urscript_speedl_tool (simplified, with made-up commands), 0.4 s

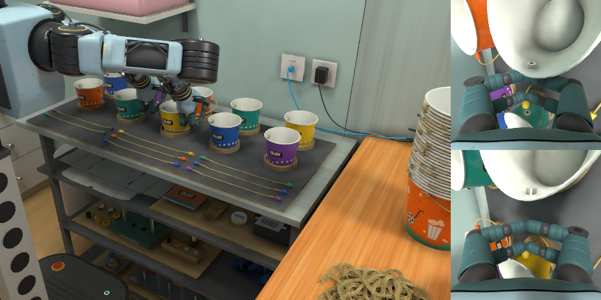R -82 632 1315, 32 85 43, -39 53 -76, 0, tips 19 -5 109, 19 7 110, -19 7 109, -19 -7 108. L -226 622 1400, 26 83 49, -38 56 -74, 0, tips 19 3 110, 19 -7 112, -19 -7 110, -19 7 110. Base. Camera 707, 0 50 87, 100 -1 0

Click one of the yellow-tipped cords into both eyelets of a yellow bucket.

right: speedl(in_tool([0.000, 0.000, 0.000, 0.00, 0.00, 0.02]), a=5)
right: rq_move(214)
right: set_thumb([0.000, -0.021, 0.002])
right: set_index([0.000, 0.020, 0.005])
right: set_middle([0.000, 0.021, 0.003])
right: set_ring([0.000, -0.023, 0.005])
left: speedl(in_tool([-0.027, -0.025, -0.037, -0.06, 0.21, -0.40]), a=5)
left: rq_move(255)
left: set_thumb([0.000, 0.000, 0.000])
left: set_index([0.000, 0.000, 0.000])
left: set_middle([0.000, 0.000, 0.000])
left: set_ring([0.000, 0.000, 0.000])
set_base([0.000, 0.000, 0.000])
